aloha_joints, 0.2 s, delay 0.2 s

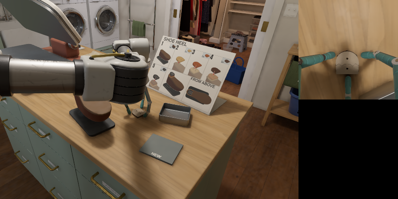R joints 79 35 -88 85 81 -85 89, 655 -195 13, 0 0 -100, 77 -63 0, 69, tips 0 -41 200, 35 20 199, -35 20 200. Torso joints 422. Base. Camera 44 -702 543, 69 51 -51, 61 -79 4
[1.381, 0.618, -1.541, 1.487, 1.408, -1.475, 1.560, 0.39, 0.000, -0.041, 0.200, 0.035, 0.020, 0.199, -0.035, 0.020, 0.200, 0.422, 0.000, 0.000, 0.000]

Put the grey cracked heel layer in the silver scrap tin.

[1.377, 0.617, -1.542, 1.486, 1.404, -1.471, 1.561, 0.32, 0.000, -0.032, 0.200, 0.028, 0.016, 0.199, -0.029, 0.016, 0.199, 0.422, 0.000, 0.000, 0.000]
